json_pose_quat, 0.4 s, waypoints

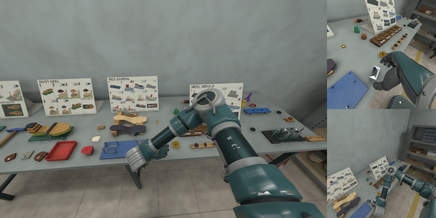R 458 11 90, 41 15 -90, 33 -94 0, 67, tips 15 6 124, 21 88 125, 4 88 125, -12 88 122, -28 91 109. Base. Camera 138 -8 667, 75 -5 -66, -7 -100 0
{"arm": {"position": [0.458, 0.011, 0.090], "rotation": [0.040, -0.961, -0.164, -0.219], "gripper": 0.067, "thumb": [0.015, 0.006, 0.124], "index": [0.021, 0.088, 0.125], "middle": [0.004, 0.088, 0.125], "ring": [-0.012, 0.088, 0.122], "little": [-0.028, 0.091, 0.109]}, "base": [0.000, 0.000, 0.000]}

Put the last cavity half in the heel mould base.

{"arm": {"position": [0.478, 0.013, 0.050], "rotation": [0.041, -0.960, -0.168, -0.219], "gripper": 0.068, "index": [0.021, 0.087, 0.125]}}
